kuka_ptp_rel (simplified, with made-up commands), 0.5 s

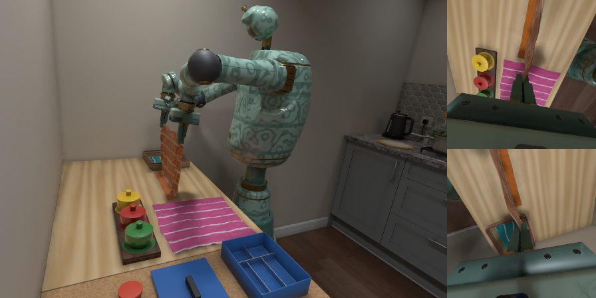R joints 55 25 -55 104 105 -136 5, 455 -116 256, 13 4 -99, 95 28 13, 2. L joints 96 35 -109 124 104 -92 45, 363 131 254, 11 4 -99, -95 -29 -12, 2. Torso joints 451. Base. Camera 352 1169 537, -15 -95 -28, -99 13 10

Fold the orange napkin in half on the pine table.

R: PTP_REL {A1 -5.77, A2 2.90, A3 -0.28, A4 5.07, A5 -2.10, A6 0.75, A7 1.05}
R: GRIP(0.0)
L: PTP_REL {A1 -4.25, A2 -1.67, A3 -2.03, A4 3.12, A5 -5.61, A6 1.78, A7 4.95}
L: GRIP(0.4)
